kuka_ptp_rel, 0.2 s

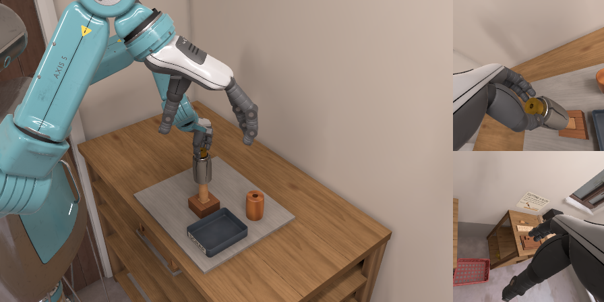R joints 124 15 -52 47 60 -112 25, 532 -196 674, 0 0 -100, 100 0 0, 96, tips 15 -12 123, 21 106 124, 4 106 125. L joints 112 53 -120 119 71 -101 142, 418 342 248, -1 0 -100, -22 -98 0, 35, tips 15 -21 124, 24 -71 126, 6 -71 125. Torso joints 426. Base. Camera 626 -704 1005, -10 81 -58, 99 12 -1

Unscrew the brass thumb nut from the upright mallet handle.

R: PTP_REL {A1 0.03, A2 -0.04, A3 -0.02, A4 -0.14, A5 -0.02, A6 0.05, A7 -0.08}
L: PTP_REL {A1 3.36, A2 8.24, A3 -3.31, A4 7.60, A5 -11.41, A6 10.17, A7 -20.38}
L: GRIP(39.0)
L: SET_thumb({thumb_x -0.1, thumb_y -1.5, thumb_z 0.0})
